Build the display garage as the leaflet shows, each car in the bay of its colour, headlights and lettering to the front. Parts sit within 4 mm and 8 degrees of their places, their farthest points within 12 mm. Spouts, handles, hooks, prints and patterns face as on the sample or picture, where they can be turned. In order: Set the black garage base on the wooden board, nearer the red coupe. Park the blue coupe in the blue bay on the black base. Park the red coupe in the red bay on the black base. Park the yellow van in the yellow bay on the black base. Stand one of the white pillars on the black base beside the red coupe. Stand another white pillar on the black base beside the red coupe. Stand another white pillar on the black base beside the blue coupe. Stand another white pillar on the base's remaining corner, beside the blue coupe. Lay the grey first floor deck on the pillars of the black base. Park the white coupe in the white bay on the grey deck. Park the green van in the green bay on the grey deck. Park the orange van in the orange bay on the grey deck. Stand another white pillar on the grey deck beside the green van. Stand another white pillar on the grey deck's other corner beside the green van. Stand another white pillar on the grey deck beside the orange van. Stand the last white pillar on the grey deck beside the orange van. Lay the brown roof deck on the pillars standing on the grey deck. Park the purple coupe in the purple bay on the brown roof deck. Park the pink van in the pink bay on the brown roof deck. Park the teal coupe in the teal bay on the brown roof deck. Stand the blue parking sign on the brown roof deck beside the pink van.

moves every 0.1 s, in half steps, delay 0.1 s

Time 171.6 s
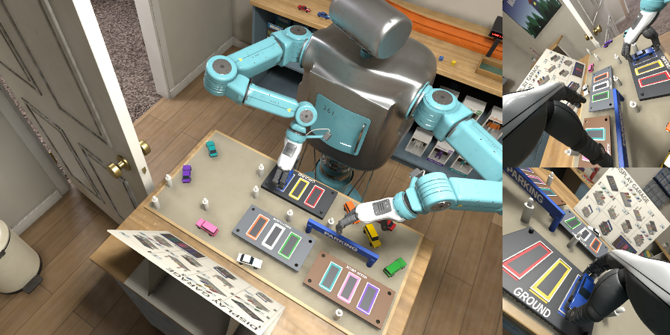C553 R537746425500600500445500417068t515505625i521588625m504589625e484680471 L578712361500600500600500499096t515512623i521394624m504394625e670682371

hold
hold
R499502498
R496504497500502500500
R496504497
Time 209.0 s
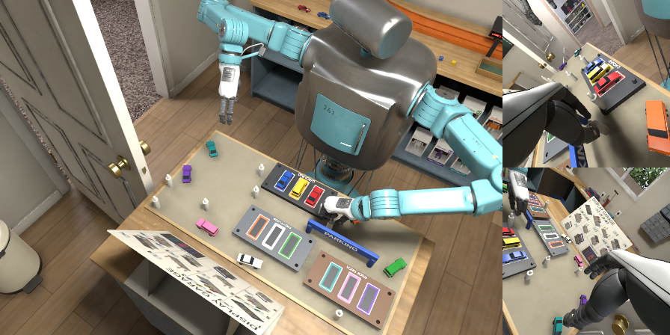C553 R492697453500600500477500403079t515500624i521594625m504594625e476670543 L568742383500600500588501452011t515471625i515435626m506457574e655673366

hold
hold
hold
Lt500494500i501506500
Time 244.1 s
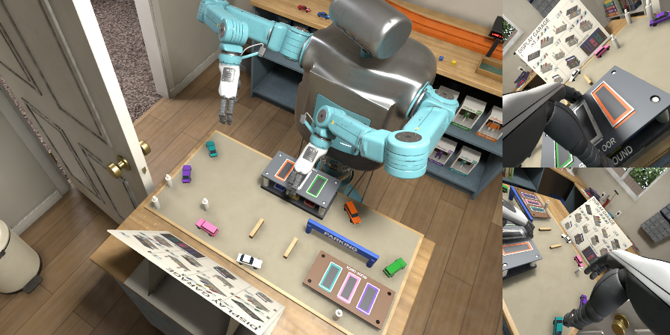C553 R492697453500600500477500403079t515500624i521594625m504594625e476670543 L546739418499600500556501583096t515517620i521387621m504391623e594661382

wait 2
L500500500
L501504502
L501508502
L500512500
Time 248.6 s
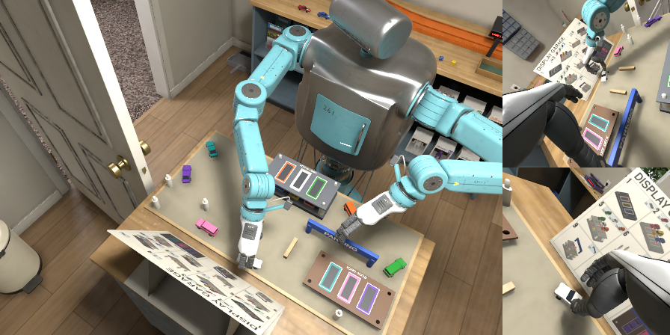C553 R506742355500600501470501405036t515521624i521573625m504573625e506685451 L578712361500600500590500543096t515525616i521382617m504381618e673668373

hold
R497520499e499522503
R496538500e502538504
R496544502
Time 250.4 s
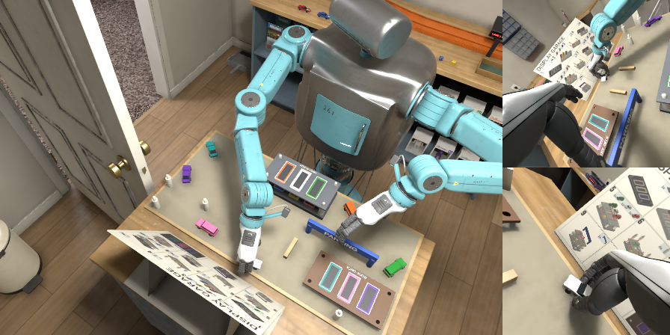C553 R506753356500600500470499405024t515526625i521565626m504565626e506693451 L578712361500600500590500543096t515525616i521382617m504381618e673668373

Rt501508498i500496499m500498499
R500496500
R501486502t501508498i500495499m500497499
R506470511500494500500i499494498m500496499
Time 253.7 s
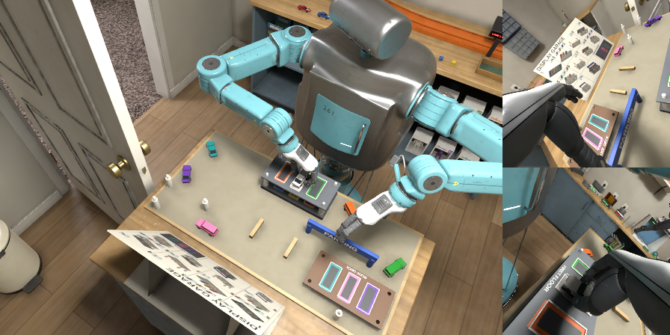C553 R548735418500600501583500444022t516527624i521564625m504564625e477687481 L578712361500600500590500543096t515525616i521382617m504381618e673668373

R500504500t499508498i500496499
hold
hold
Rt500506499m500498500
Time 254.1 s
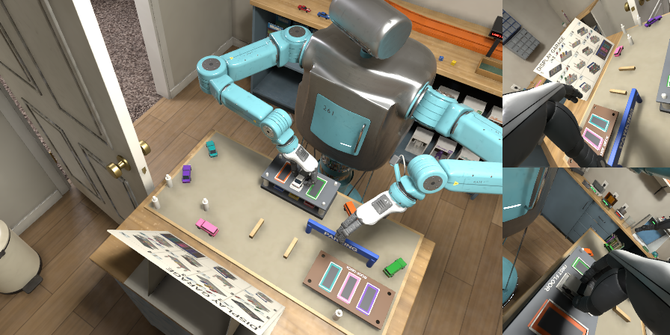C553 R548736418500600500583500444022t515527624i521564625m504564625e477688481 L578712361500600500590500543096t515525616i521382617m504381618e673668373

Rt500502500i500499500m500499500
Rt500499500i500501500m500501500
R500502500502500499500t500499500i500502500m500502500
Rt500499500i500502500m500503500
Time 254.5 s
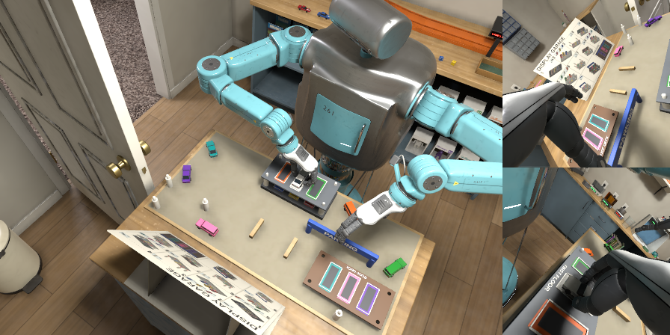C553 R548736418500600500583500444024t515525624i521565625m504564625e477688481 L578712361500600500590500543096t515525616i521382617m504381618e673668373

Rt500498500i500503500m500503500
Rt500496500i500504500m500505501
Rm500506501
Rt500499500m500506501
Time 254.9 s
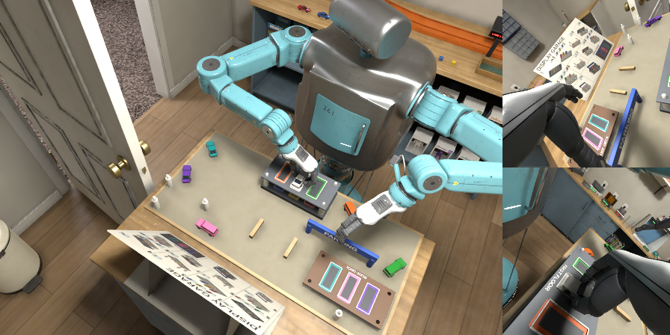C553 R548736418500600501583500444028t515523624i521568625m504565624e477688481 L578712361500600500590500543096t515525616i521382617m504381618e673668373

Rm500506501
R500498500i500501500 L502500499500502500500t500498501i500504502m500503502
R500488500m500501500 L505500497500508500500t500490505i500510506m500509506
R497474499i500501500 L513500495500518500500t500487507i500512507m500512507
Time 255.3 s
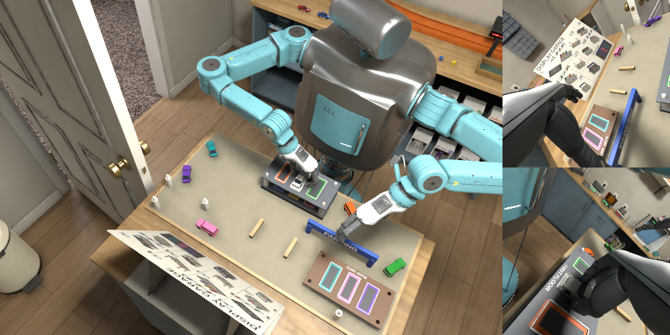C553 R548736418500600501583500444034t515522624i521570625m504572625e477688481 L578712361500600500591500542096t515525616i521383617m504382618e673668373

R493454499500502500500i500501500 L526500493500532500500i500512506m500512505
R481436499500506500500 L537500489500546500500t500494503i500513503m500513502
R457424496500516500500 L546502484500556500500t500492502i500510502m500511501e529516516
R428422493500526500500 L551508484500562500500t500489501i500509500m500512500e520512512
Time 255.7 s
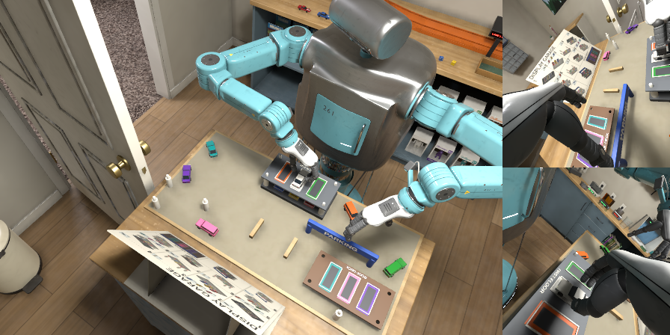C553 R545725418500600501581500441034t515522624i521571625m504572625e476681484 L584712359500600500599500517096t515512623i521401625m504399625e679672376

R403432493500534500500 L552522483500566500500t500491501i500510500m500513500
R387450492500538500500e479474563 L552540483500566500500t500489500i500512500m500512500
R381472489500542500500e483482561 L551558482500566500500t500488500i500512500m500512500
R379488490500542500500 L551570482499566498500t500488500i500512500m500512500
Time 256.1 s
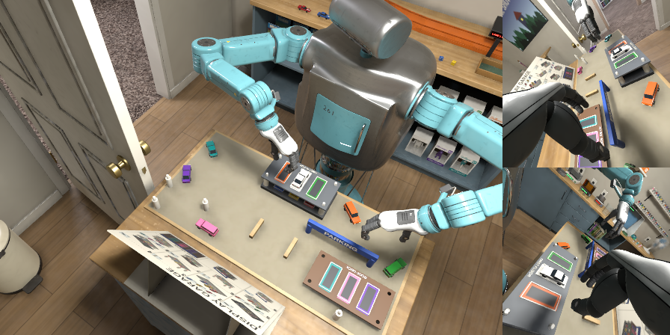C553 R524712416501600500564500423034t515522624i521571625m504572625e472676496 L595718356500600500596500471070t515499624i521414625m504414625e680676377

R379498490501542502500 L552576483499566498500t500488500i500512500m500512500
R382500491501542502500 L551576484500564500500t500489500i500505500m500505500
R392502492499540503500 L546570484500560500500t500494500
R406500494499534503500 L541560487498552501500i500503500m500502500
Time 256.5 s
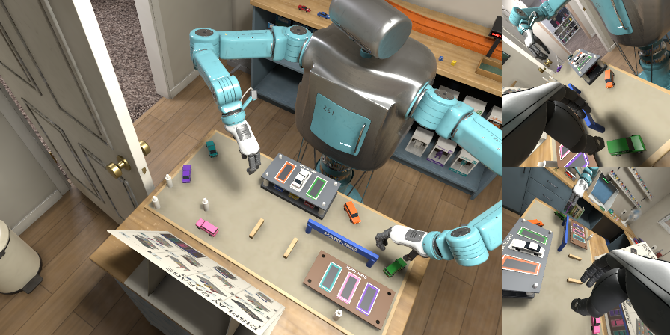C553 R502711415501600501541500409034t515522624i521571625m504572625e471676503 L605731353500600501576500435046t515486624i521425625m504426625e678678375

R431500494498524501500 L529542491497538499500i500503500m500502500
R459500495500516500500 L517526493499522498500i500501500m500501500
R481500499 L507512496499510498500t500494499i500503499m500501499
Lt500497500i499500500m500501500
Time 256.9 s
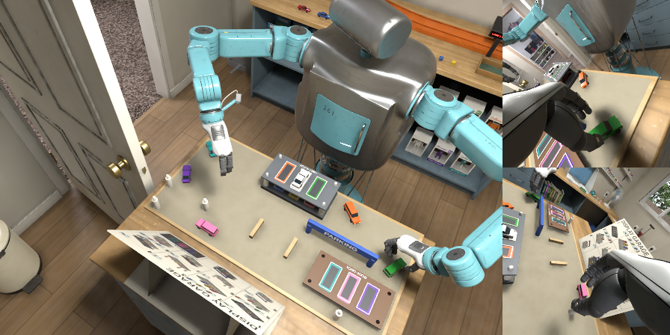C553 R486712413501600500522500403034t515522624i521571625m504572625e470677506 L611741350500600500554500416041t515483624i521427625m504427625e674681372

Lt500497500i500502500
Lt500494499i500504500m500502500
L500500500t500499500i500499500m500499500
L501514502500502500500m500499500
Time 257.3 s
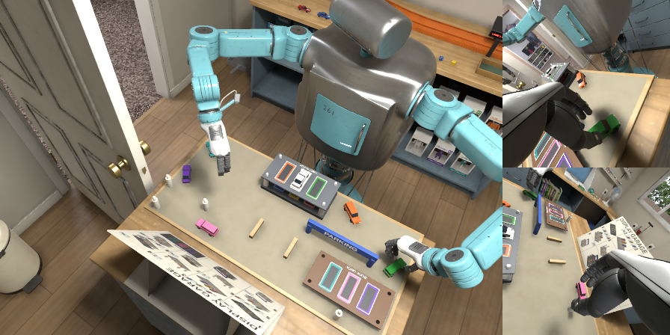C553 R486712414500600500522500402034t515522624i521571625m504572625e470677506 L612741350501600500553500415033t515477624i521430625m504428625e673681372

L504534503500504500500i500497500
L503546501e490506494
Re500492504 L500544500t500501500
L500534500
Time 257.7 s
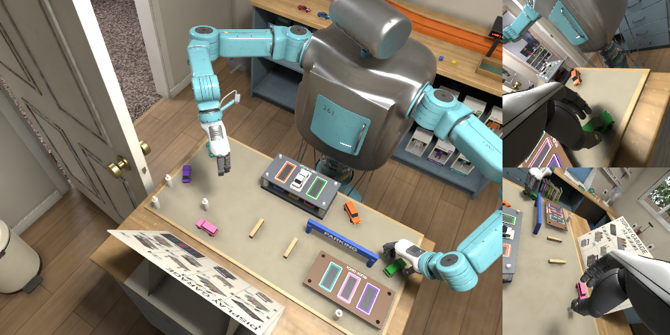C553 R486712414500600500522500402034t515522624i521571625m504572625e470677506 L612749351501600500552500414036t515478624i521427625m504427625e672682372

L500524500
L500514500
L500506500
hold
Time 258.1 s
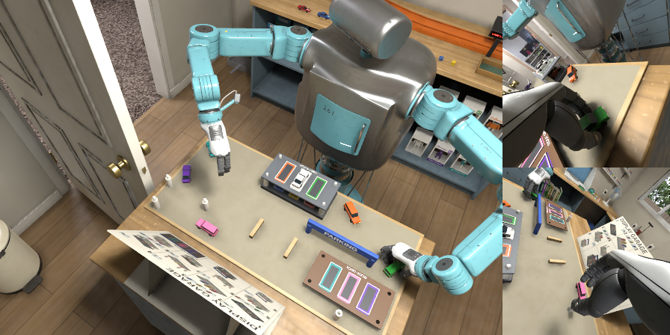C553 R486712414500600500522500402034t515522624i521571625m504572625e470676507 L612753351501600500552500414037t515479624i521427625m504427625e671683371

hold
Lt500497500i500503500m500503500
Lt500491500i500508500m500508500
Lt500498500i500501500m500500501
Lt500494499i500503499m500501499
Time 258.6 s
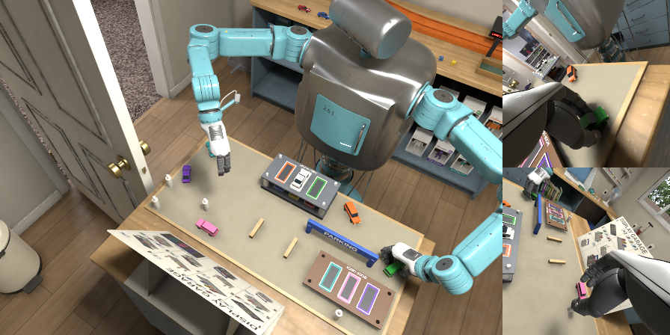C553 R486712414500600500522500402034t515522624i521571625m504572625e470676507 L612753351501600500552499414027t515474624i521432625m504432625e671683371

Lt500498500i500504500m500504500
Lt500497500i500503500m500505500
Lt500502501i500498501
Lt500499500i500500499m500499500
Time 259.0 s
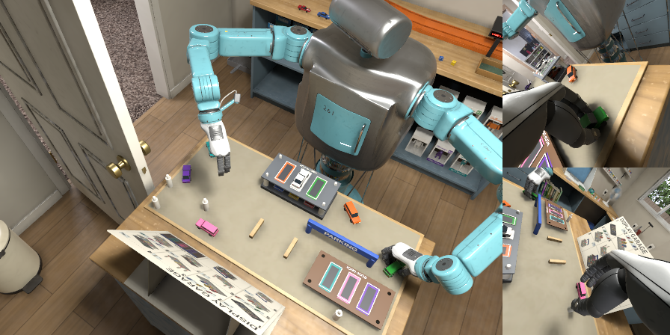C553 R486712414500600500522500402034t515522624i521571625m504572625e470676507 L612753351501600500552500414024t515473624i521434625m504434625e671683371

Lt501494498i500503499m500500499
Lt501492498i500505499m500501499
L500498500m500502499
L500488500t500495499i500505499m500503499
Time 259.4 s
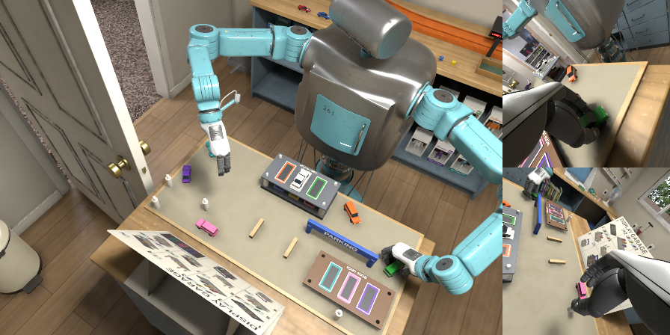C553 R486712414500600500522500402034t515522624i521571625m504572625e470676507 L612753351501600500552499414023t516471624i521434625m504433625e671683371

L500474500
L498452501
L492432506t500494499
L480418522501496502500
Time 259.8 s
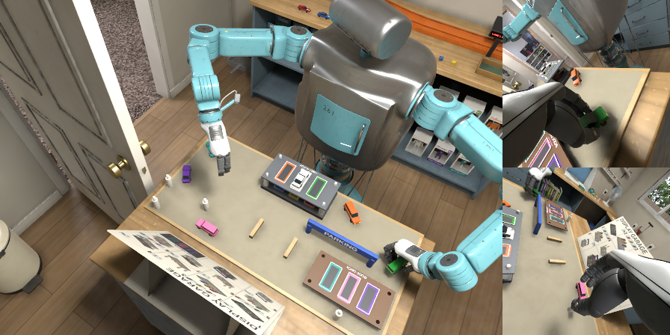C553 R486712414500600500522500402034t515522624i521571625m504572625e470676507 L612746351500600500552499414023t515472624i521434625m504434625e673682372

L465416541500492500500
L444430564500486500500e507476505
L427450580500482500500
L419472591503480501500
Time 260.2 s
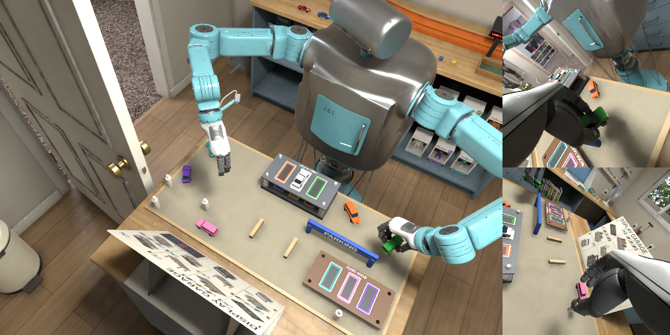C553 R486711414500600500522500402034t515522624i521571625m504572625e470675507 L601729363501600499559499420023t515472624i521434625m504434625e675676373

L417490595503480501500
L415500595501480502500e469484485
R500500500 L415500595501478502500
L416500593501478502500
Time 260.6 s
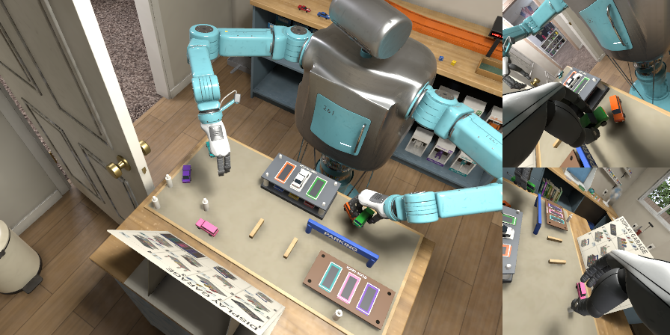C553 R486712414500600500522500402034t515522624i521571625m504572625e470676507 L586728381501600499569499428023t515472624i521434625m504434625e671675371

L416500593501480502500
L417502595501480502500e416464479
L419506591501480502500e407458487
L431516575501484502500e409468492
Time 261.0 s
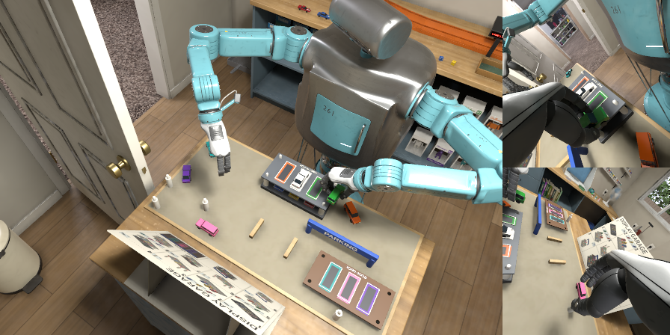C553 R486711414500600500522500402034t515522624i521571625m504572625e470676507 L566728403501600500580499440023t515472624i521434625m504434625e651666367

L447526558501488502500e423480496
L469528535501492502500
L485524515
hold
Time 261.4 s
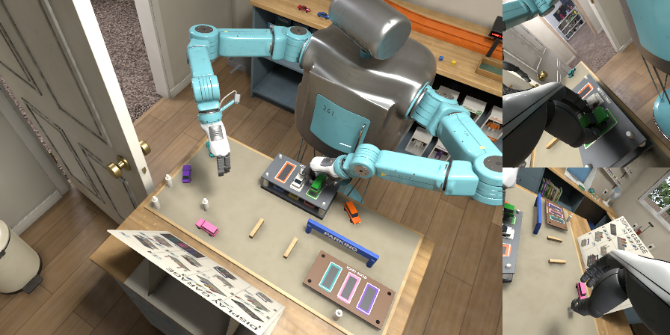C553 R486712414500600500522500402034t515522624i521571625m504572625e470676507 L559732411501600500584499445023t515472624i521434625m504434625e640664366

L500506500
hold
L500500500
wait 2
L501502497
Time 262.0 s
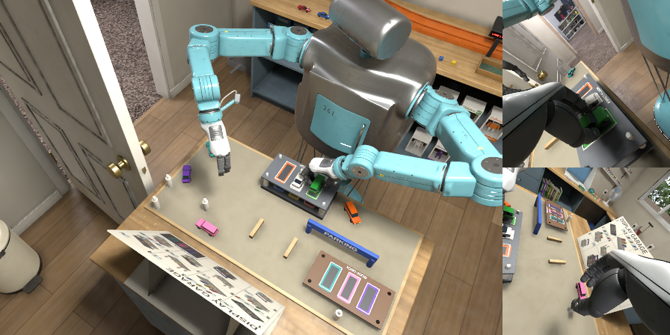C553 R486712414500600500522500402034t515522624i521571625m504572625e470676507 L559733411500600500584500445023t515472624i521434625m504434625e639664366

L500504496
L500506496
L501506497
L499506498
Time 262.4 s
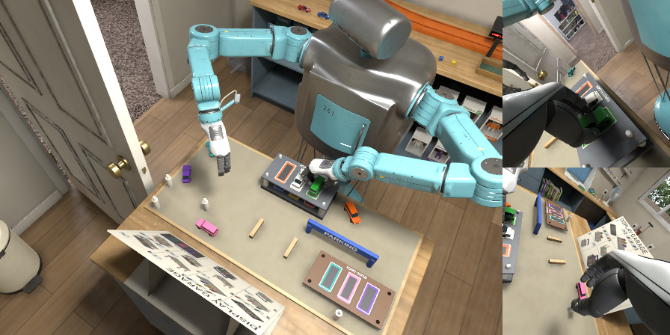C553 R486712414500600500522500402034t515522624i521571625m504572625e470676507 L559734410500600500584500445023t515472624i521434625m504434625e640665366

L500506500
L500506500
L500506500
L500506500
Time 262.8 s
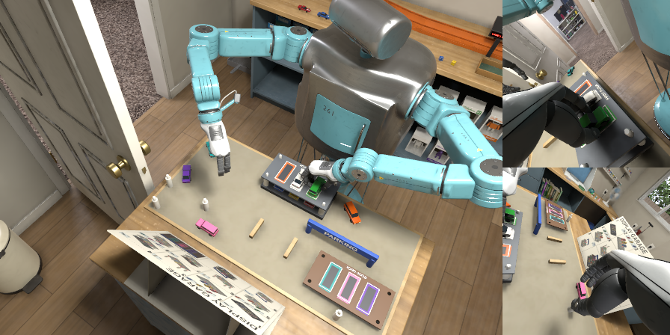C553 R486712414500600500522500402034t515522624i521571625m504572625e470676507 L559736410500600500584500445023t515472624i521434625m504434625e639666366

hold
hold
L500502500498500501500t501495499m500501500
Lt500498500i500501500
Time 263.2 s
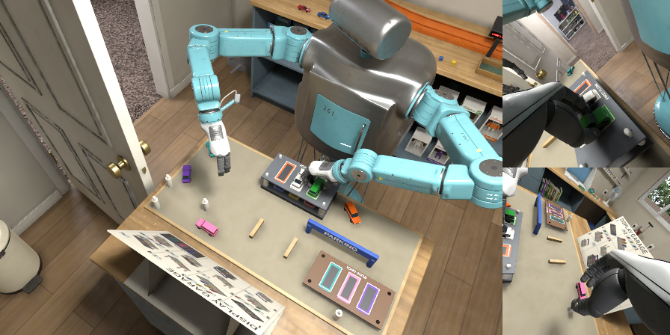C553 R486712414500600500522500402034t515522624i521571625m504572625e470676507 L559736410500600500584500445023t515472624i521435625m504434625e639666366

Lt500501500i500499500m500499500
Lt500501500i500498500m500498500
Lt500502500i500498500m500497500
Lt500502500i500498500
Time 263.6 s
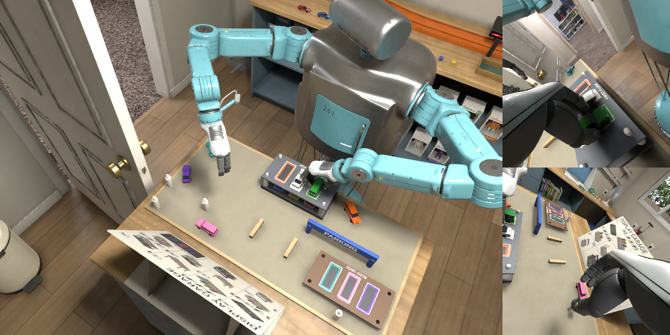C553 R486712414500600500522500402034t515522624i521571625m504572625e470676507 L559736410500600499584500445025t515473624i521433625m504434624e639666366

Li500499500m500497501
L500494500t500504500i500497500m500494501
L500486500t500504500i500496500m500493501
L502468499500504500500
L505450497500510500500m500499500
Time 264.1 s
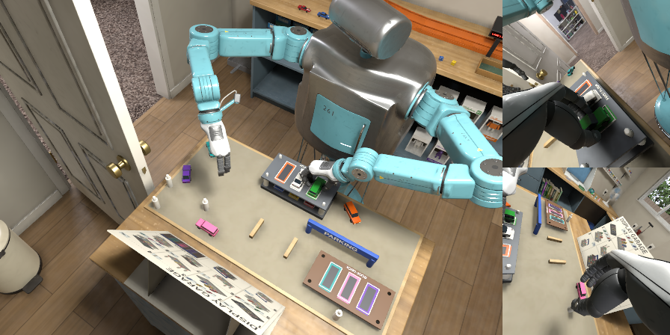C553 R486712414500600500522500402034t515522624i521571625m504572625e470676507 L559735410500600499584500445034t515477624i521430625m504428625e640665366

L511446494500524500500
Re500502500 L518456491500540500500e513504500
L523472488500554500500
L528486485500564500500
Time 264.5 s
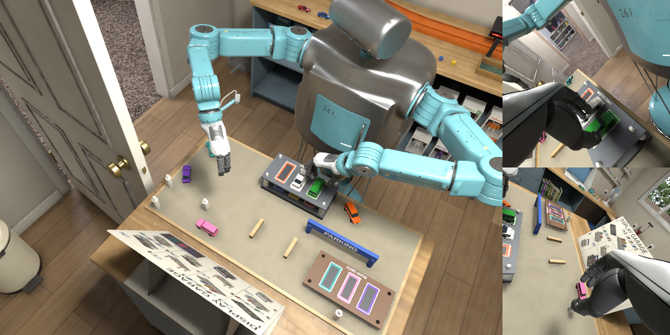C553 R486712414500600500522500402034t515522624i521571625m504572625e470676507 L561725409500600499574500432036t515479624i521428625m504427625e643665366

L530498484502568499500
L530500484500568500500e479522495
L528500485500570500500e471512497
L528500485499570498500e470506498
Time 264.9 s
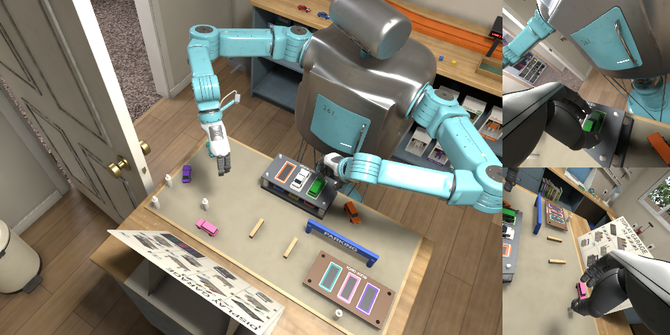C553 R486712413500600500522500402034t515522624i521571625m504572625e470676507 L568723405499600500529500404036t515479624i521428625m504427625e640671365

L530502484499568498500e468506499
L530500484500568500500e470504500
L530500484500568500500e469504501
L530500484499568498500e467504502
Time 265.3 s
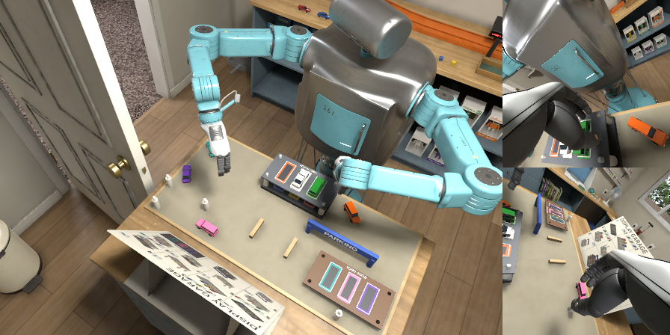C553 R486712414500600500522500402034t515522624i521571625m504572625e470676507 L574723403499600500485500401036t515479624i521428625m504427625e635672365

L530506484497568499500e470502503
L530514484497568499500e474504503
L530530484499568498500e476512502
L530548484500568500500e478524501
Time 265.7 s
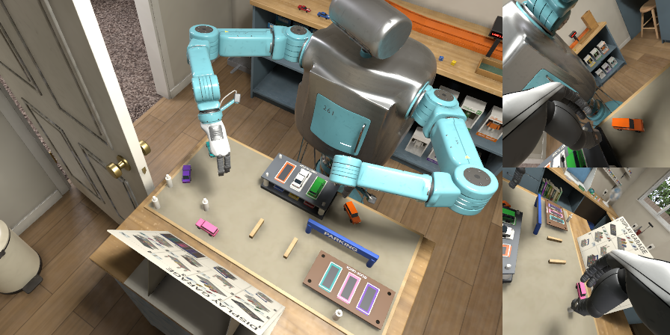C553 R486712414500600500522500402034t515522624i521571625m504572625e470676507 L581725399500600500435500424036t515479624i521428625m504427625e628674365

L528562485500566500500e482518501
L526566486500562500500e483508502
L522556490500550500500e488502502
L515540494500532500500e492500502
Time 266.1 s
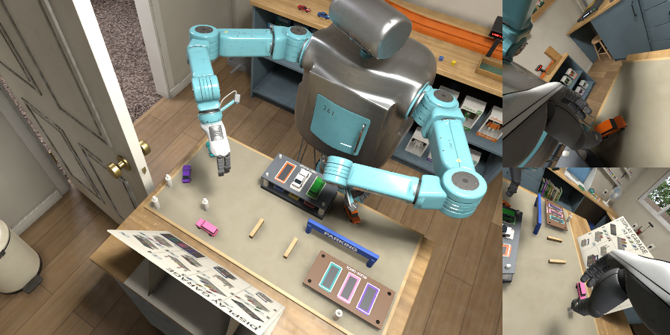C553 R486712413500600500522500402034t515522624i521571625m504572625e470676507 L586736396500600500410500457036t515479624i521428625m504427625e626676365

L507522496498518501500e494498501
hold
hold
hold
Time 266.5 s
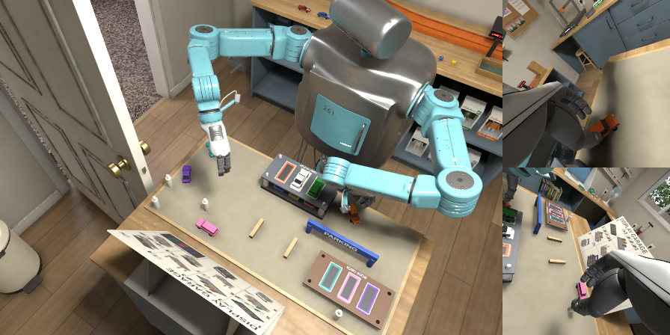C553 R486712414500600500522500402034t515522624i521571625m504572625e470676506 L588742395500600500404500473036t515479624i521428625m504427625e624676365

hold
L502520499
L504540498501500497500
L504546498
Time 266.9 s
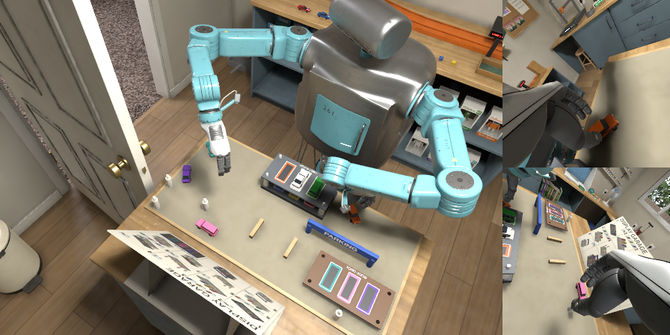C553 R486712414500600500522500402034t515522624i521571625m504572625e470676507 L588745395500600500404500473036t515479624i521428625m504427625e624679365

L502540499500502500500
L500530500
L500520500
L500510500
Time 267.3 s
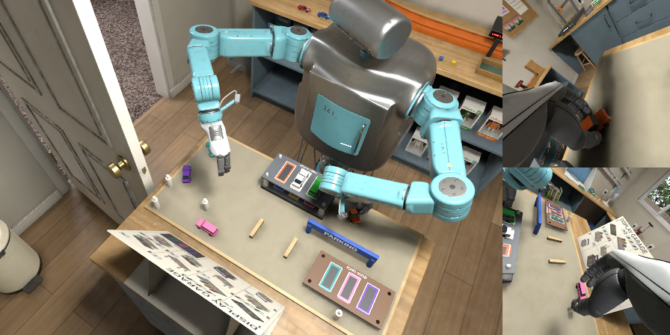C553 R486712414500600500522500402034t515522624i521571625m504572625e470676507 L589752395500600500404500474036t515479624i521428625m504427625e623682365

hold
hold
hold
hold
Le504522500
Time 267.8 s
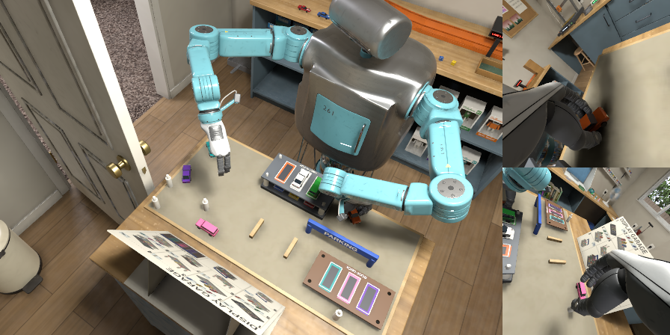C553 R486712414500600500522500402034t515522624i521571625m504572625e470676507 L589753395500600500404500474036t515479624i521428625m504427625e623683365

Le513544500
Le514552501
Le511544503
hold
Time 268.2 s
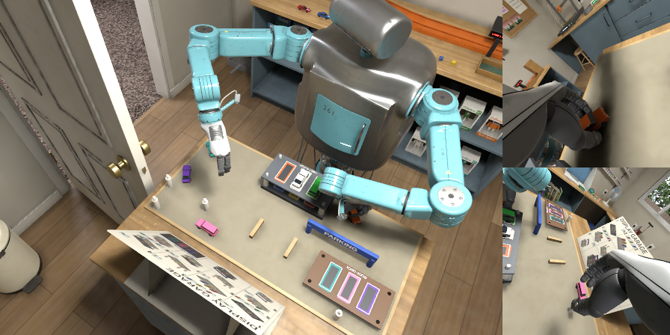C553 R486712414500600500522500402034t515522624i521571625m504572625e470676507 L589753395500600500404500474036t515479624i521428625m504427625e625690365

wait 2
Lt500496500i500502500m500503500
Lt500495500i500508500m500508500
Lt500495500i500509500m500510500
Lt500495500i500504500m500505500
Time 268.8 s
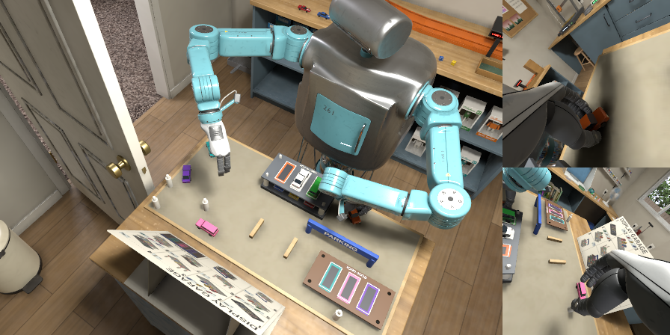C553 R486712414500600500522500402034t515522624i521571625m504572625e470676507 L589753395500600500404500474031t515476624i521430625m504430625e626693366

Lt500496500i500503500m500503500
Lt500497499i500501500m500500499
Lt501494498i500504499m500502499
Lt501493498i500505499
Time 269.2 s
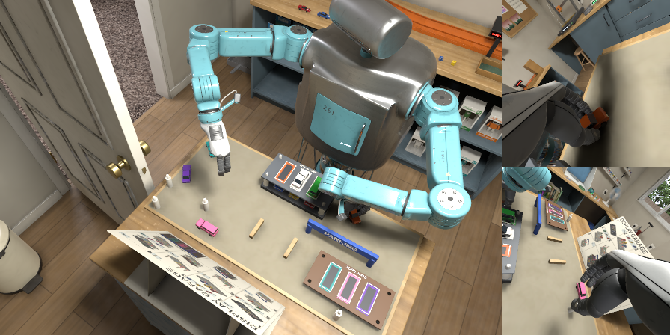C553 R486712414500600500522500402034t515522624i521571625m504572625e470676507 L589753395500600500404500474024t515473625i521435625m504435625e626693366

L500498500t501492498m500503499
L500488500t500493499i499505499
L500474500e501478497
L500450500e498464496
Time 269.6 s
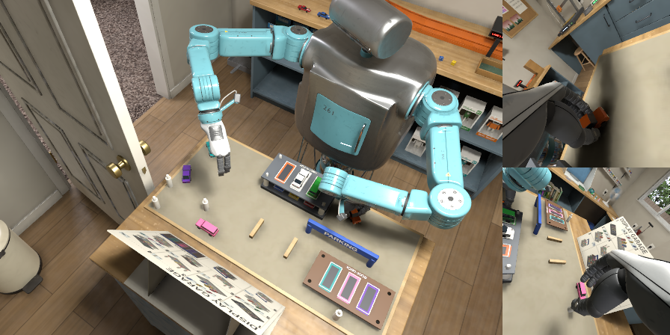C553 R486712413500600500522500402034t515522624i521571625m504572625e470676507 L589751395500600500404500474023t515473624i521435625m504435625e626691365

L496430502500496500500
L489416506500486500500
L479412511500474500500
L466420521502458499500
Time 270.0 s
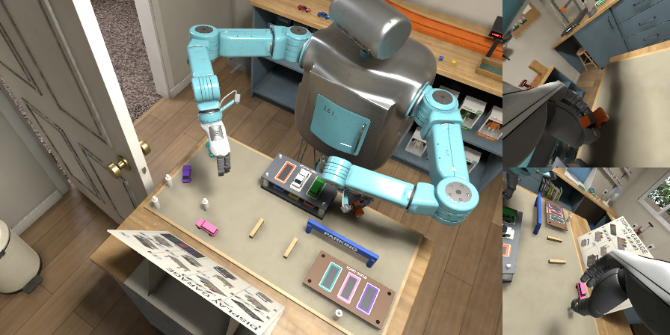C553 R486712413500600500522500402034t515522624i521571625m504572625e470676507 L588739395500600500405500470023t515473624i521436625m504435625e626684365

L453434527502444499500e482464505
L446458531500434500500e482474505
L445478532500430500500e490484503
L445494532500430500500
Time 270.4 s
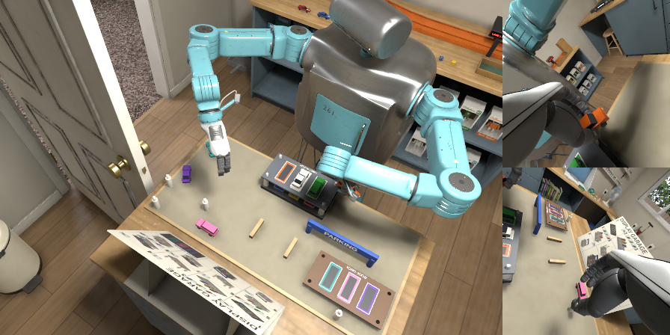C553 R486712414500600500522500402034t515522624i521571625m504572625e470676507 L579725400500600500423500436023t515473624i521436625m504435625e623677366

L445498532500430500500
L445500534500430500500
L445500532501430502500e506494499
L445502532501430502500
